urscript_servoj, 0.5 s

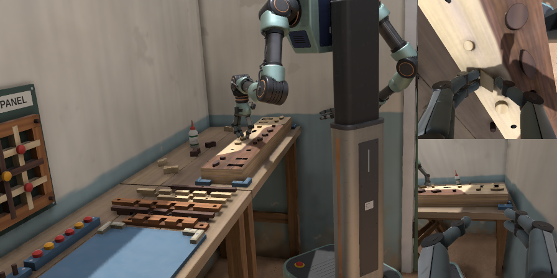R joints -32 24 87 129 -50 -36, 334 -214 75, 65 73 -21, 75 -67 0, 58, tips 0 -38 146, 12 37 147, -12 37 147. L joints -28 20 126 17 -96 25, 273 296 83, 1 1 -100, -97 -23 -2, 27, tips 0 22 145, 12 -22 147, -12 -22 147. Torso joints 863. Base. Camera -1364 1253 534, 88 -42 -23, -45 -89 -9
servoj([-0.5636, 0.4130, 1.5189, 2.2493, -0.8792, -0.6228]) # right
rq_move(137) # right
set_thumb([0.000, -0.038, 0.146]) # right
set_index([0.012, 0.037, 0.147]) # right
set_middle([-0.012, 0.037, 0.147]) # right
servoj([-0.4813, 0.3489, 2.1948, 0.2924, -1.6707, 0.4334]) # left
rq_move(200) # left
set_thumb([0.000, 0.022, 0.145]) # left
set_index([0.012, -0.022, 0.147]) # left
set_middle([-0.012, -0.022, 0.147]) # left
set_torso([0.863])
set_base([0.000, 0.000, 0.0000])

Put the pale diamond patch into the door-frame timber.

servoj([-0.5623, 0.4132, 1.5177, 2.2484, -0.8795, -0.6215]) # right
servoj([-0.5646, 0.3876, 2.2434, 0.3076, -1.6291, 0.4700]) # left
rq_move(191) # left
set_thumb([0.000, 0.025, 0.145]) # left
set_index([0.012, -0.024, 0.147]) # left
set_middle([-0.012, -0.024, 0.147]) # left
